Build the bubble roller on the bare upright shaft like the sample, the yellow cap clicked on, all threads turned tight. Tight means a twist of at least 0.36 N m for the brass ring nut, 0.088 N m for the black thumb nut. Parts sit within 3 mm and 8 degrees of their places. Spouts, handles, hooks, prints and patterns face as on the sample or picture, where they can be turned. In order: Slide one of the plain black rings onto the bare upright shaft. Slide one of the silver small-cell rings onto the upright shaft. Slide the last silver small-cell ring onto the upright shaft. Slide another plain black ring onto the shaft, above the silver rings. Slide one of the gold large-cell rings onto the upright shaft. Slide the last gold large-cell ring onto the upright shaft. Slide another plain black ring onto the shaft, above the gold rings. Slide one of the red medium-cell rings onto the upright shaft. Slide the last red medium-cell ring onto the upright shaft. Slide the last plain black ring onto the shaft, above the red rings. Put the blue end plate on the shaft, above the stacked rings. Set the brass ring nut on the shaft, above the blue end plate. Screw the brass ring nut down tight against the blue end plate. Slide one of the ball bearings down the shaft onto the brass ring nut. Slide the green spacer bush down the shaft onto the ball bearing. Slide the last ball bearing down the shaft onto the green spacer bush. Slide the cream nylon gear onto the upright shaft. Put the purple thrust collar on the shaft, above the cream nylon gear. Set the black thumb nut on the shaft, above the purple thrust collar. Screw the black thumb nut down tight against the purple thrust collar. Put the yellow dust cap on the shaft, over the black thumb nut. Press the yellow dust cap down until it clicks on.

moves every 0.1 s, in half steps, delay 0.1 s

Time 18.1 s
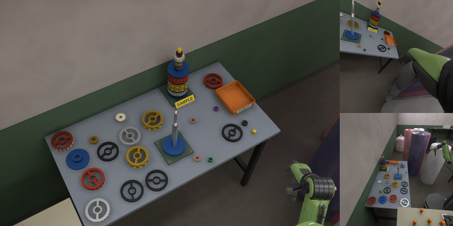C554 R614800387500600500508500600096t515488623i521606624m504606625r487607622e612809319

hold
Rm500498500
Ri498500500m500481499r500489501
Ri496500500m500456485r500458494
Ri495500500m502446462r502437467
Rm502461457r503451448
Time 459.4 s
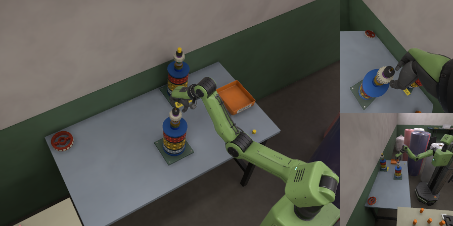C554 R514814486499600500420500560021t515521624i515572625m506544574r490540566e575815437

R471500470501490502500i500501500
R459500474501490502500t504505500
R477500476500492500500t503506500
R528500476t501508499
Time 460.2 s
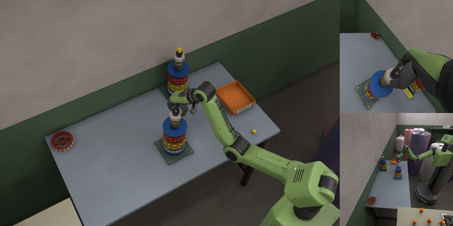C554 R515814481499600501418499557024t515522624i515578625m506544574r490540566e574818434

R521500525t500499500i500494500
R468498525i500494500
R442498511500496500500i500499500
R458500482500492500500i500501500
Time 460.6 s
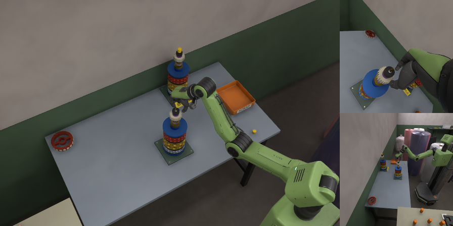C554 R514814486499600500420500560022t515521624i515571625m506544574r490540566e575815437

R471500470500490500500
R461500473500490500500t503505500
R477502476500492500500t503507500
R528502476t501509500
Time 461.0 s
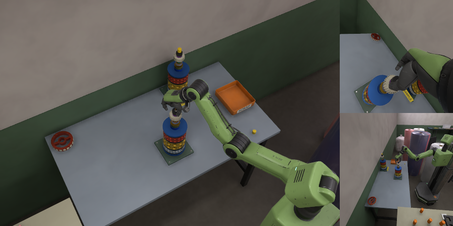C554 R507814481500600500416500555026t515517625i515573625m506544574r490540566e572812434

R555502488501502502500t500504500
R543498515501508502500t499500500
R529500530500512500500t499498500
R539500529499512498500
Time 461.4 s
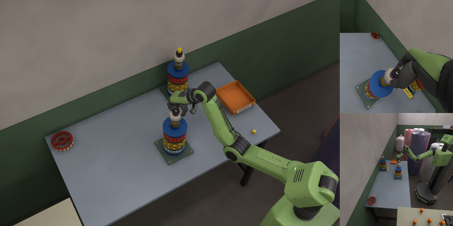C554 R515814481499600501418499557023t515522625i515578626m506544574r490540566e574818434

R521500525499508498500i500494499
R468498525i501494499
R442500511500496500500i500499500
R458500482500492500500
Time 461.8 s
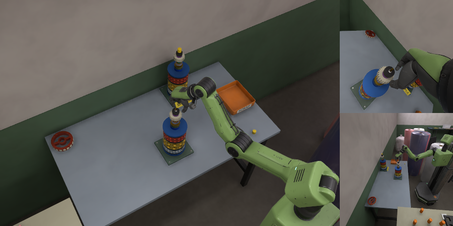C554 R514814486500600500420500560021t515521625i515571625m506544574r490540566e575815437

R471500470500490500500
R459500474501490502500t504505499
R478500478501492502500t503507499
R530500475t501509499
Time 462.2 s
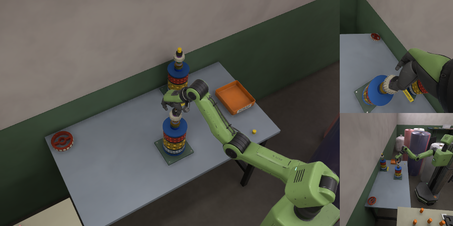C554 R507814481500600500416500555026t516517625i515573625m506544574r490540566e572812434

R555502488500502500500t500503500
R543500515500508500500t499499500
R529500528500510500500
R539502527499512498500
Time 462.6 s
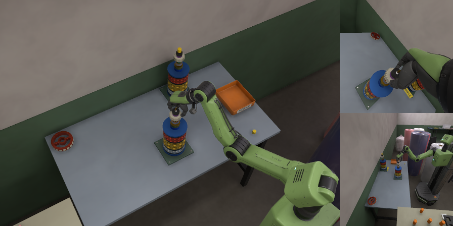C554 R515814481499600500418499557024t516522624i515578626m506544574r490540566e574818434

R521500525i500494499
R469498527i501494499
R442498511500496500500i500498500
R458500482500492500500i500501500
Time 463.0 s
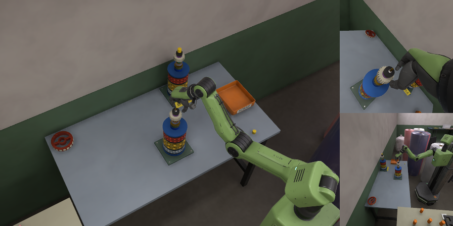C554 R514815486500600500420500560022t515521624i515572625m506544574r490540566e575815437

R471500470501490502500
R461500473501490502500t504505500i500501500
R458502482t504507500
R475502494500496500500t502509500
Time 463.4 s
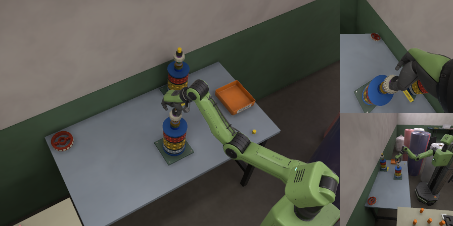C554 R506814481500600500416500555027t516516625i515573625m506544574r490540566e572812434

hold
Rt499500500
hold
hold
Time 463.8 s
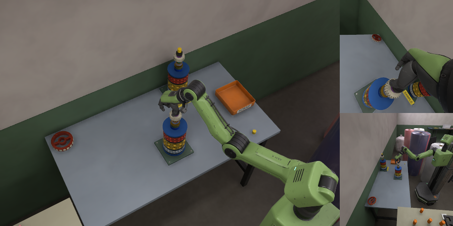C554 R505815481500600500416500554021t516522625i515573625m506544574r490540566e571810434

Rt499499500
R498500501
hold
hold
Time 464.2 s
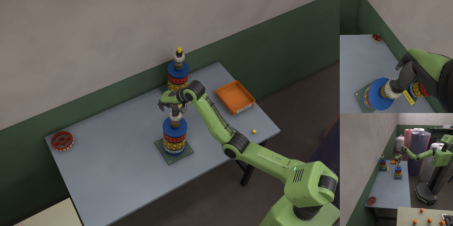C554 R504815481500600500416500554022t515521625i515573625m506544574r490540566e571810434

hold
R536500488
R567500480
R557500500500506500500
R532500525500510500500
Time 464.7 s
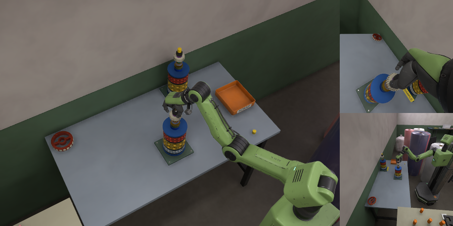C554 R511815478499600500416499554022t515521624i515573625m506544574r490540566e573817433

R532502532499512498500
R539500527499510498500i500495500
R498500526i500494500
R448500522500500500500
